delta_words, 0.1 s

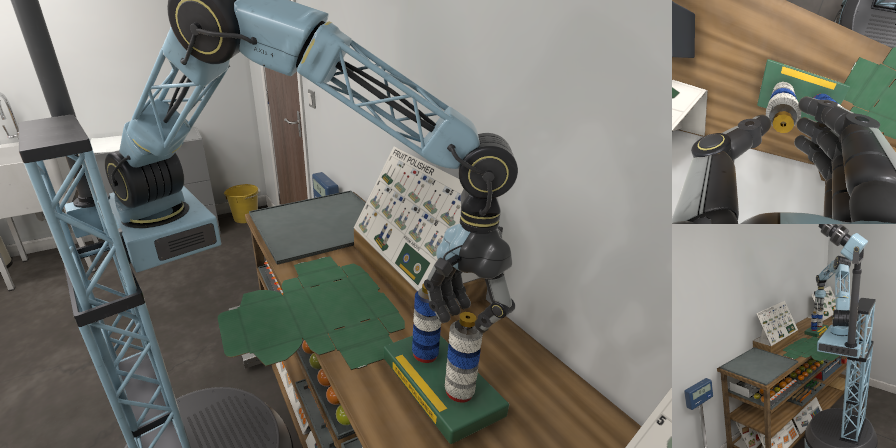R 214 497 605, 0 100 0, -62 0 78, 35, tips 0 -30 176, 30 27 178, 0 28 178, -30 28 178. Base. Camera 740, -2 45 89, 100 5 0

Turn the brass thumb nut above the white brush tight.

R right 1 near 1 cw 2 close 12t500507500i500493500m500492500r500493500 B500500500
